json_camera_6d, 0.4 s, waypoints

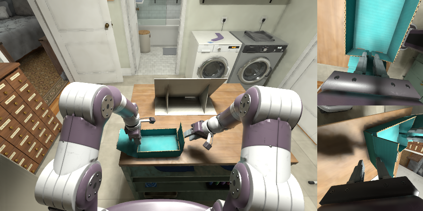R 151 160 728, -53 44 72, -84 -37 -39, 36. L -106 180 738, 7 72 69, 3 69 -72, 22. Base. Camera 1567, 0 -72 -69
{"right": {"position": [0.151, 0.160, 0.728], "rotation": [-0.095, 0.816, -0.570, -0.840, -0.373, -0.394], "gripper": 0.036}, "left": {"position": [-0.106, 0.180, 0.738], "rotation": [0.997, -0.075, -0.025, 0.034, 0.694, -0.719], "gripper": 0.022}, "base": [0.000, 0.000, 0.000]}

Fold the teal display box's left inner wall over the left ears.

{"right": {"position": [0.103, 0.163, 0.729], "rotation": [-0.053, 0.805, -0.591, -0.894, -0.302, -0.330], "gripper": 0.036}, "left": {"position": [-0.106, 0.184, 0.742], "rotation": [0.997, -0.073, -0.026, 0.032, 0.693, -0.720], "gripper": 0.024}, "base": [0.000, 0.000, 0.000]}
